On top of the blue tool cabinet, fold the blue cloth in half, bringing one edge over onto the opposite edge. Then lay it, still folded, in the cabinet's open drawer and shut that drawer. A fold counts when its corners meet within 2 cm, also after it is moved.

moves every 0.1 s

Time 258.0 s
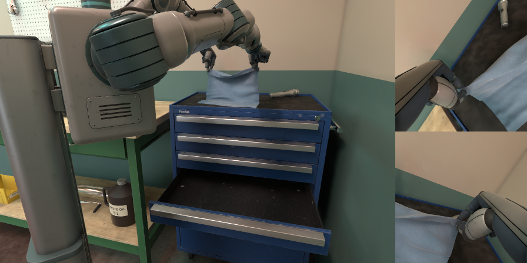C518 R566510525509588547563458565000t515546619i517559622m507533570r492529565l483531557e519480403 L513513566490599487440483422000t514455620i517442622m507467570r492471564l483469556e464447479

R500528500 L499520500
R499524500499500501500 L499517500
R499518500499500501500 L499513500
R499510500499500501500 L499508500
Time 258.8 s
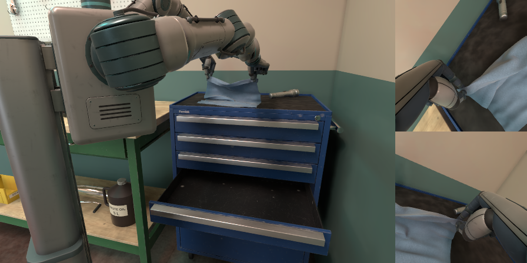C518 R566522525507589545564461567000t515546619i517559622m507533570r492529565l483531557e519485404 L513521566489598486440482422000t514455620i517442622m507467570r492471564l483469556e465449480

hold
hold
hold
hold
hold
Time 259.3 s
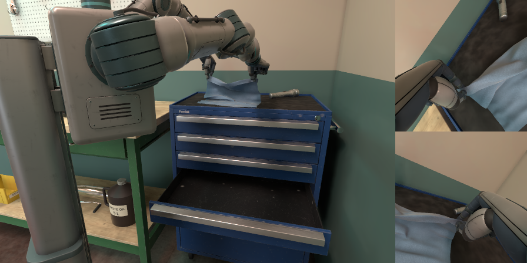C518 R566522525507589545564461567000t515546619i517559622m507533570r492529565l483531557e519485404 L513521566489598486440483422000t514455620i517442622m507467570r492471564l483469556e465449480

R499492497500499500500 L497492497500499500500
R497482494499498500500 L494482492499498501500
R495469491498497500500 L490470486498497501500
R493461488498497500500 L487462482498496502500
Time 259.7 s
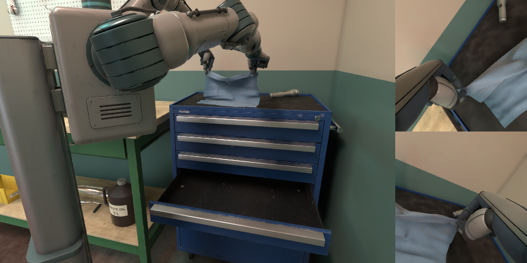C518 R564512522506590544561462569000t515546619i517559622m507533570r492529565l483531557e521479401 L510512562489598484443481420000t514455620i517442622m507467570r492471564l483469556e463445476

R492456486498496501500 L485456480498495502500e494480476
R491455486497496501500e506479484 L485455478497495502500
R490456484497496501500e506480483 L484456476497495503500
R488460483497495501500 L482461475497496504500
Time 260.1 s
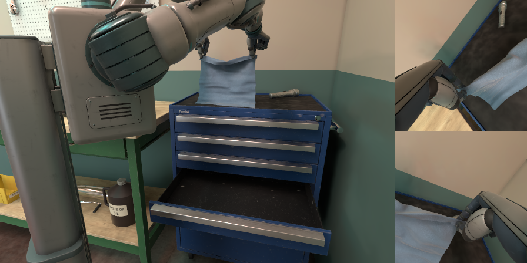C518 R560494515503591540558466574000t515546619i517559622m507533570r492529564l483531557e524469394 L504493551487597480449476417000t514455620i517442622m507467570r492471564l483469556e460436465

R488469482496494501500 L482470473496500508500
R489480483495493502500 L484479471495504513500
R490487483495493503500 L485488470494506516500
R490490482495493504500 L484493469494506517500
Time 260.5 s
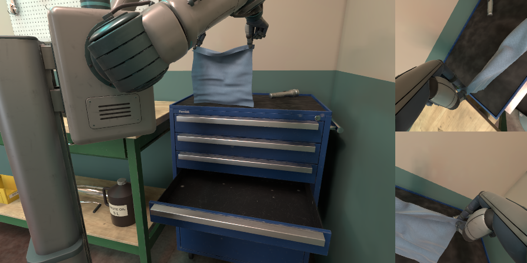C518 R555485507497594534551472582000t515546619i517559622m507533570r492529564l483531557e527463388 L496485538469591474451461422000t514455620i517442622m507467570r492471564l483469556e458433457

R489492480495493504500 L483495467494506518500
R487493479495493503500 L482494465494507518500
R487493479495493503500 L482494465494507517500
R487493480494493503500e507499487 L482495467494507517500
